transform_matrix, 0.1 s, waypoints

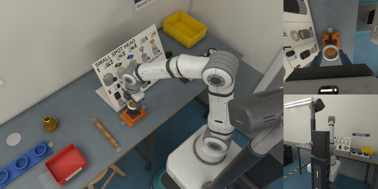R 445 169 118, 1 1 -100, -100 -2 -1, 56. Base. Camera -60 553 1120, 43 -37 -83, -65 -76 1
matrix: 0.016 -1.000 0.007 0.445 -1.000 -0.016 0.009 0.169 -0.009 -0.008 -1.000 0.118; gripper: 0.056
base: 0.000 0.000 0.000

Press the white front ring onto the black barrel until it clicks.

matrix: 0.015 -1.000 0.001 0.446 -1.000 -0.015 0.004 0.169 -0.004 -0.001 -1.000 0.116; gripper: 0.047
